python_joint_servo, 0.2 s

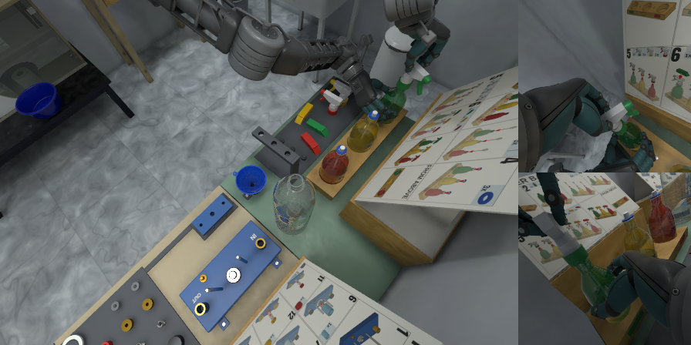R joints 73 -1 -119 77 9 -85 -167, 602 82 82, 77 44 -46, 50 -87 0, 63, tips 16 8 124, 21 85 125, 4 87 125, -13 85 122. L joints 90 13 -96 77 61 -108 125, 605 84 227, 1 2 -100, -42 -91 -2, 10, tips 15 -32 124, 24 -58 125, 8 -57 125, -10 -44 56. Torso joints 385. Base. Camera 692 -522 710, -34 24 -91, 73 68 -9
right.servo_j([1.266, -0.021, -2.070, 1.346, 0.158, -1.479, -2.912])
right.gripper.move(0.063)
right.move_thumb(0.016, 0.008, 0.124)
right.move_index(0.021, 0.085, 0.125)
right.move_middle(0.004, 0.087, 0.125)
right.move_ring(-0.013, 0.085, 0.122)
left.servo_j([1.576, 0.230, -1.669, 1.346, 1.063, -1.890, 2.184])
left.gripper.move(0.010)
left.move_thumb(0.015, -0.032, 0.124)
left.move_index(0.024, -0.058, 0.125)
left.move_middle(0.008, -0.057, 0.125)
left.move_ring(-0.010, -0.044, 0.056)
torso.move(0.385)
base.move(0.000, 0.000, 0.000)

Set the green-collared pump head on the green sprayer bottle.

right.servo_j([1.265, -0.020, -2.070, 1.346, 0.159, -1.477, -2.911])
right.gripper.move(0.048)
right.move_thumb(0.016, 0.036, 0.120)
right.move_index(0.021, 0.072, 0.124)
right.move_middle(0.004, 0.078, 0.124)
right.move_ring(-0.013, 0.081, 0.122)
left.servo_j([1.582, 0.229, -1.689, 1.346, 1.077, -1.874, 2.193])
left.gripper.move(0.000)
left.move_thumb(0.016, -0.054, 0.117)
left.move_index(0.022, -0.049, 0.121)
left.move_middle(0.006, -0.044, 0.118)
torso.move(0.386)
